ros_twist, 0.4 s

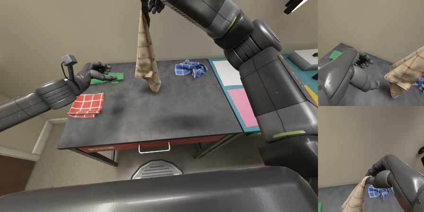R 561 -7 1262, 51 17 -84, 78 -51 37, 0, tips 15 41 125, 22 52 126, 4 47 125, -12 47 122, -28 49 109. L 491 168 1055, 44 -73 -53, -87 -49 -5, 52, tips 15 -13 125, 21 -80 125, 4 -80 126, -13 -81 121, -28 -83 109. Base. Head -5 56. Camera 71 -4 1411, 54 -5 -84, -9 -100 0

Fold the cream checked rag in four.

right_twist: {linear: {x: 0.029, y: -0.010, z: 0.000}, angular: {x: 0.12, y: -0.04, z: -0.50}}
right_gripper: {position: 0.000}
right_thumb: {thumb_x: 0.000, thumb_y: 0.000, thumb_z: 0.000}
right_index: {index_x: 0.000, index_y: 0.000, index_z: 0.000}
right_middle: {middle_x: 0.000, middle_y: 0.000, middle_z: 0.000}
right_ring: {ring_x: 0.000, ring_y: 0.000, ring_z: 0.000}
right_little: {little_x: 0.000, little_y: 0.000, little_z: 0.000}
left_twist: {linear: {x: -0.010, y: -0.029, z: -0.012}, angular: {x: -0.05, y: 0.01, z: 0.30}}
left_gripper: {position: 0.052}
left_thumb: {thumb_x: 0.000, thumb_y: 0.000, thumb_z: 0.000}
left_index: {index_x: 0.000, index_y: 0.000, index_z: 0.000}
left_middle: {middle_x: 0.000, middle_y: 0.000, middle_z: 0.000}
left_ring: {ring_x: 0.000, ring_y: 0.000, ring_z: 0.000}
left_little: {little_x: 0.000, little_y: 0.000, little_z: 0.000}
cmd_vel: {linear: {x: 0.000, y: 0.000}, angular: {z: 0.000}}
head: {pan: 0.00, tilt: 0.00}
